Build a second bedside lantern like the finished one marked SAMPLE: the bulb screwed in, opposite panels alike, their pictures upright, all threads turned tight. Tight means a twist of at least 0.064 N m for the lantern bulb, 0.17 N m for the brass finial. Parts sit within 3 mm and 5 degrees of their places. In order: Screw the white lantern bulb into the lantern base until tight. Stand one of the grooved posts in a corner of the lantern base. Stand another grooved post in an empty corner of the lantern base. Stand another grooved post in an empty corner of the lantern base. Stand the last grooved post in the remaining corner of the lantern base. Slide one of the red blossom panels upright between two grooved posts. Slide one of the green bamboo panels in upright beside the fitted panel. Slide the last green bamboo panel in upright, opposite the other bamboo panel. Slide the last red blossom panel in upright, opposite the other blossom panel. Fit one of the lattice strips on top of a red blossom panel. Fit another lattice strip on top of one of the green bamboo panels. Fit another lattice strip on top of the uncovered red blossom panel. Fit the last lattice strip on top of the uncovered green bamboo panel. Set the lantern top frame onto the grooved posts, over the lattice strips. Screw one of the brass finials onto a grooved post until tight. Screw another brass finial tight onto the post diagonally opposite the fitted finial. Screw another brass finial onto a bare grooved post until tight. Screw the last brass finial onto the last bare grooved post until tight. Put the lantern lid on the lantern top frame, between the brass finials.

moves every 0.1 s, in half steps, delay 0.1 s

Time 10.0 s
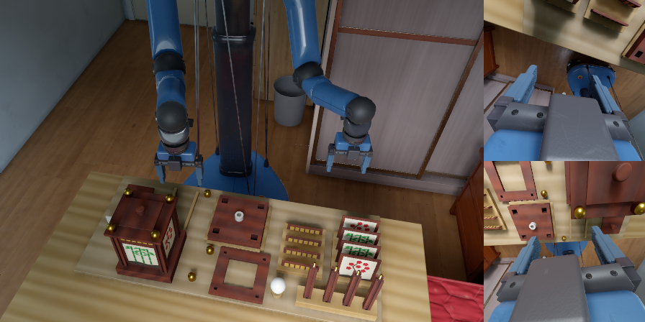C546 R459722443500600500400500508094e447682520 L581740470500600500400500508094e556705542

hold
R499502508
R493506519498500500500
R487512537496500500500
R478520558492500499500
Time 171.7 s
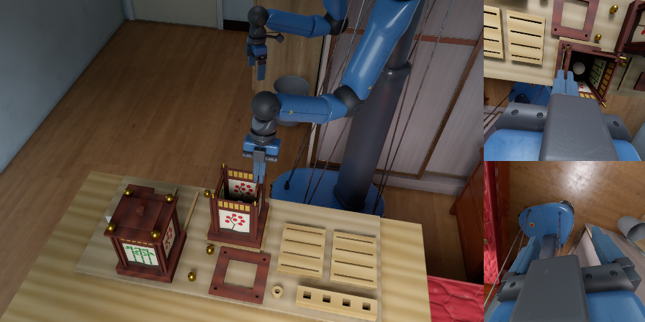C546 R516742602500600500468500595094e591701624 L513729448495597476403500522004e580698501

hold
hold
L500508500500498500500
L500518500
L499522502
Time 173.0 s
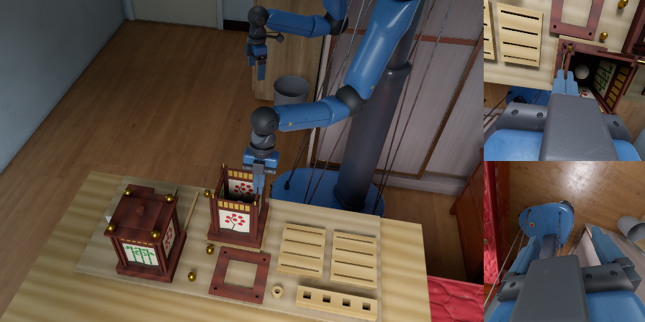C546 R516742602500600500468500595094e591701624 L513741448495597476402500522004e583699502

L500518500
L500508500
hold
hold
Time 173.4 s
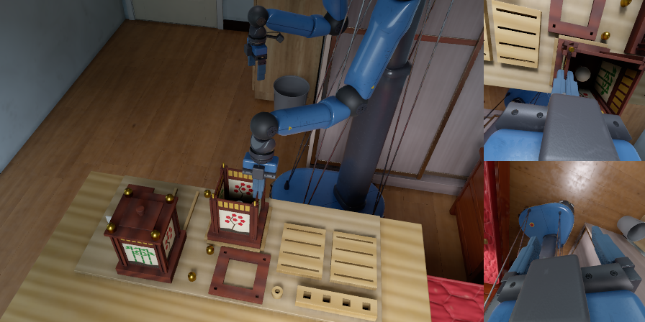C546 R516742602500600500468500595094e591701624 L512745448494597476402500522004e584700503

hold
L500502500503500499518
hold
hold
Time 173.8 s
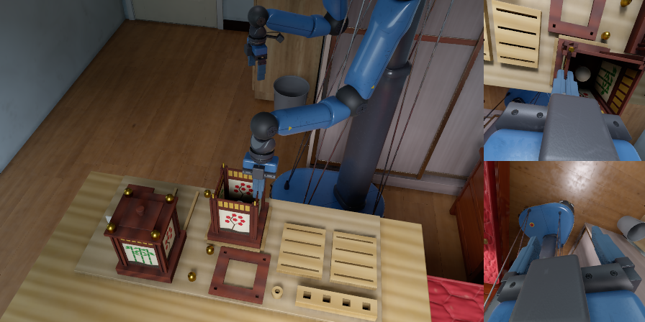C546 R516742602500600500468500595094e591701624 L512745448495597476402500522004e584700503

hold
L500500500
hold
L502494501
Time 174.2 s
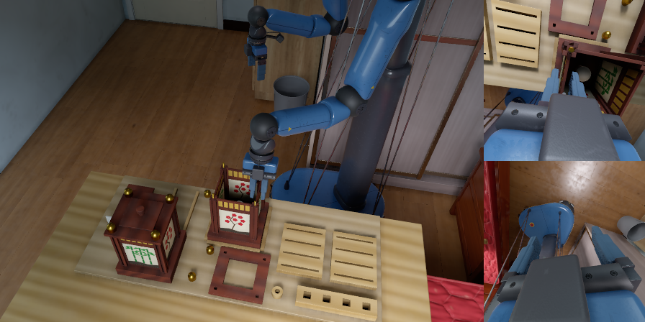C546 R516742602500600500468500595094e591701624 L513746448495597477402500522022e583700503

L500484500
L500474494499500502534
L500466481496500505500
L498466461494500511500
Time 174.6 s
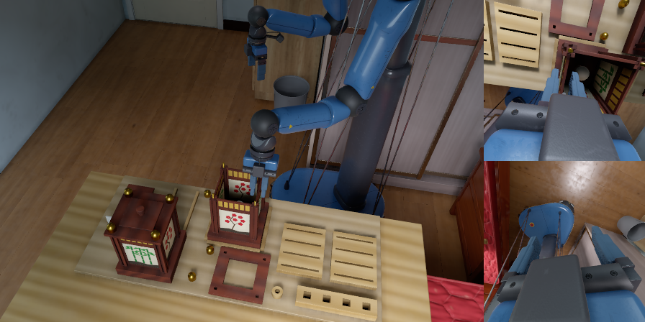C546 R516742602500600500468500595094e591701624 L513742447494597476402499522022e583699502

L498474438490500518500
L498482419491500520500
L499492409494500517500
L502504408504500508500
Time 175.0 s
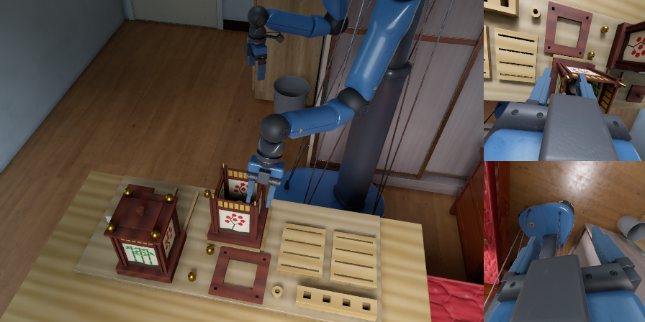C546 R516742602500600500468500595094e591701624 L512736432482594471403488522053e584699499

L505522417514500496500
L505534430521500488500
L505538442525500481500
L506536451525500481500
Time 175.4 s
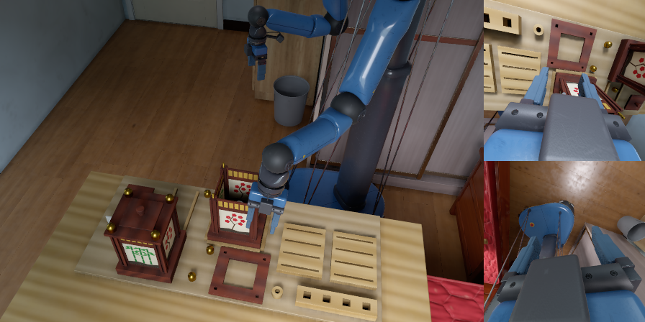C546 R516742602500600500468500595094e591701624 L513742415486597482403490521056e577693486

L509532456523502482500
L507524467518502485500
L503514478512500489500
L504508489506500494500
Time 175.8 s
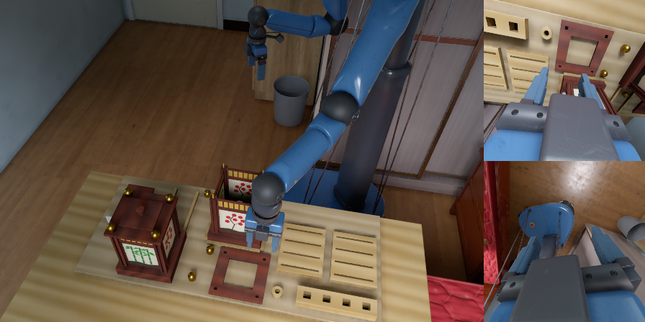C546 R516742602500600500468500595094e591701624 L514749406498600499402499521056e566680469

hold
hold
hold
hold
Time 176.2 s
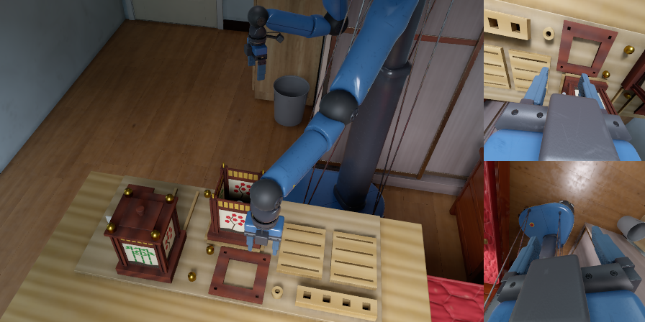C546 R516742602500600500468500595094e591701624 L515749405500600500402500521056e564676466

hold
R500500500
R500508500e500508500 L500508500e500508500
R500520500e500522500 L500520500e500522500
R500534500e500536500 L500534500e500536500
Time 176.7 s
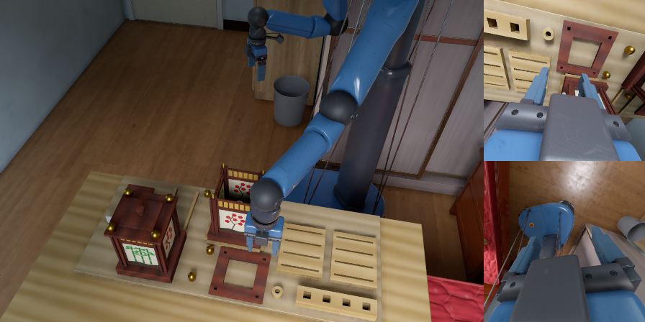C546 R516744602500600500468500595094e591701624 L515751405500600500402500521056e564677466

R500544500e502542501 L500544500e500542500
R500552500e502542501 L500552500e498540499
R500548500e502540501 L500548500e498540499
R500542500e502540501 L500542500e500540500
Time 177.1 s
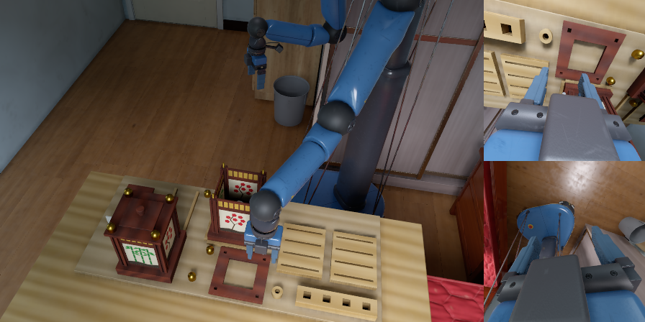C546 R516754602500600500468500595094e591710624 L515762405500600500402500521056e564686466

R502538501e500540500 L500538500e500542500
R502540501e500542500 L500540500e500542500
R500542500e500542500 L500542500e500542500
R500542500e500542500 L500542500e502542501
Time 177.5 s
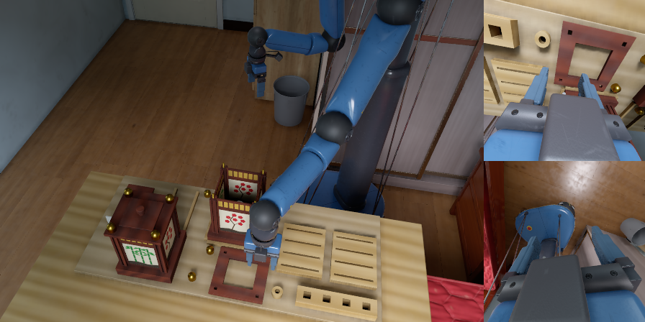C546 R516763602500600500468500595094e591719624 L515771405500600500402500521056e564695466

R500540500e500542500 L500540500e501544503
R500532500e498542499 L500532500e503546503
R500520500e496534499 L500520500e503538503
hold
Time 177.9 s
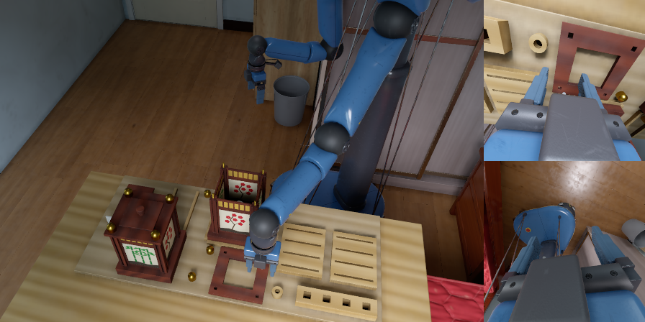C546 R516771602500600500468500595094e591729624 L515779405500600500402500521056e564704466

hold
hold
hold
L500500500
L500504500
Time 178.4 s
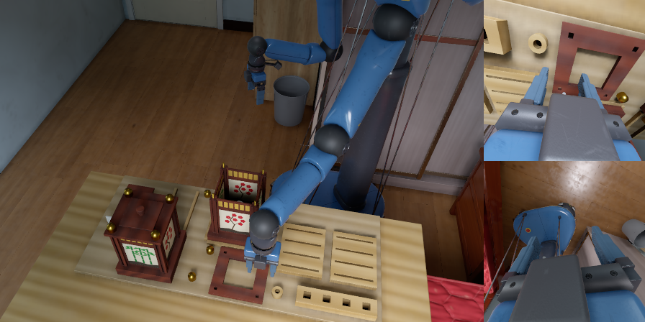C546 R516772602500600500468500595094e591731624 L515779405500600500402500521056e564706466

L500514500
L502526501
L502538501
L500544500
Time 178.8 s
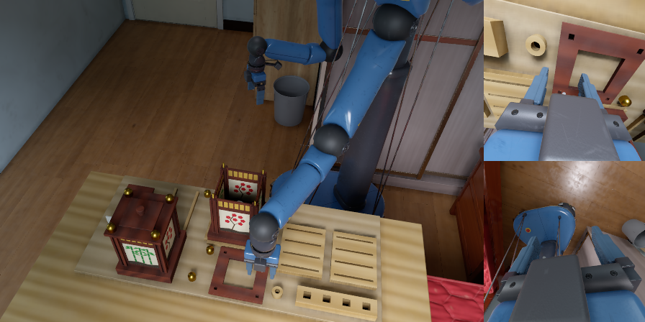C546 R516772602500600500468500595094e591731624 L515784405500600500402500521056e564706465

L500536500
L500524500
L500510500
hold
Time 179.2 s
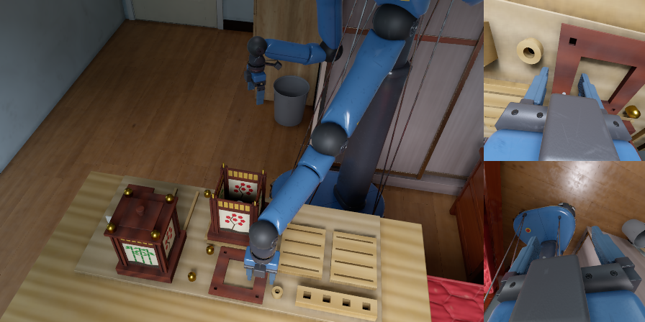C546 R516772602500600500468500595094e591731624 L515791405500600500402500521056e561701462

hold
L501500503500500500460
L500500500500500500460
L500500500500500500460
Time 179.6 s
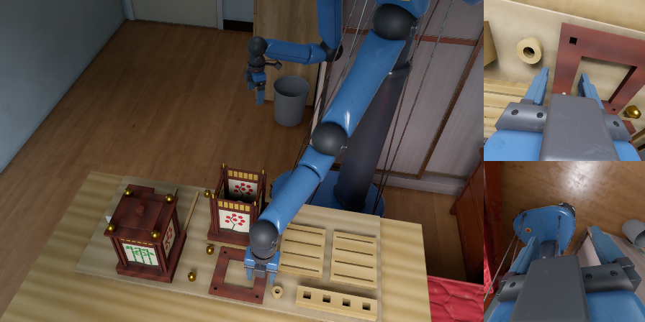C546 R516772602500600500468500595094e591731624 L515791405500600500402500521056e561701462

L500500500500500500460
L502500501500500500461
hold
L500500500
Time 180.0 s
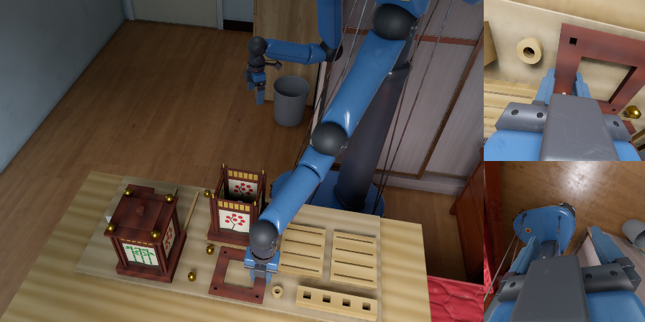C546 R516772602500600500468500595094e591731624 L515791405500600500402500521034e561701462

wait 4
R500498500 L500498500
R500490500e500488500 L500488500e501492503
R500474500e500472500 L500474500e502474501
R500460500e500462500 L500458500e503466503
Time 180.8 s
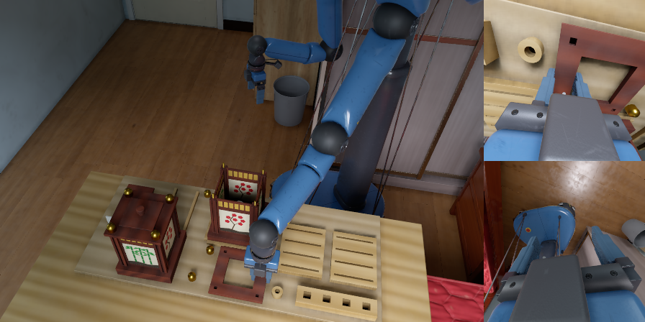C546 R516770602500600500468500595094e591730624 L515789405500600500402500521034e562701463

R501450503e498460499 L500446500e506470506
R501454503e498460499 L502452501e504468506
R500458500e500460500 L500458500e501464503
R500462500e500462500 L500462500e502462501
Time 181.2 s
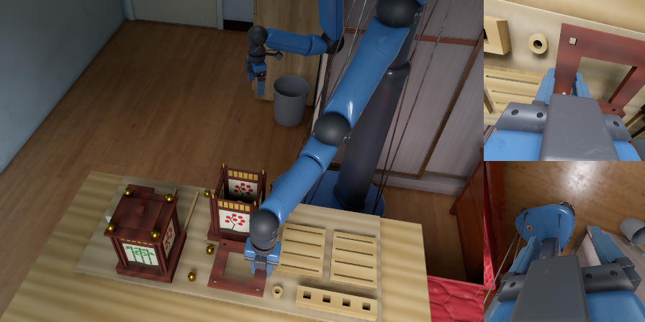C546 R516760602500600500468500595094e590721624 L515779405500600500402500521034e562694463

R500464500e500462500 L500462500e502464501
R500464500e500462500 L500462500e500462500
R500462500e500460500 L500462500e500462500
R502468501e502460501 L500466500e499458497
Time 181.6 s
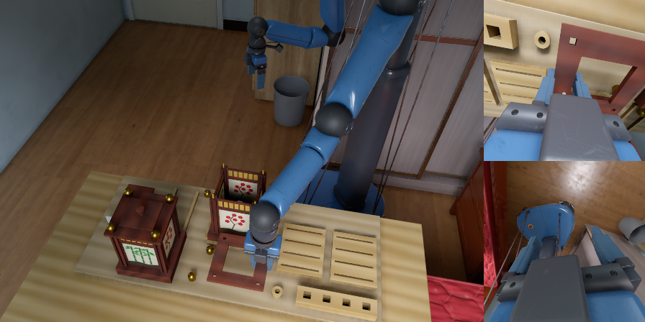C546 R515751602500600500468500595094e590713624 L515770405500600500402500521034e562685463

R502482501e504466501 L500480500e496458494
Le497478497
hold
hold
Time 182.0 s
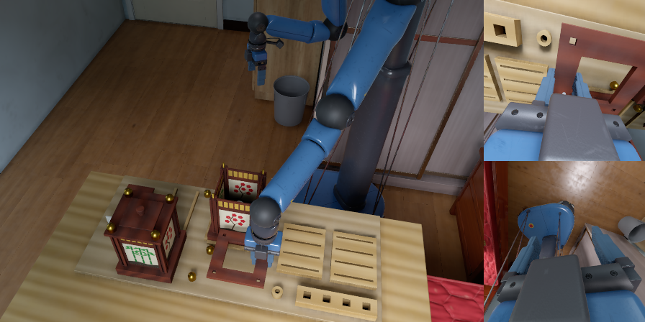C546 R516748602500600500468500595094e591706624 L515767405500600500402500521034e561677462

hold
hold
L500486500
L500470500
L499446502
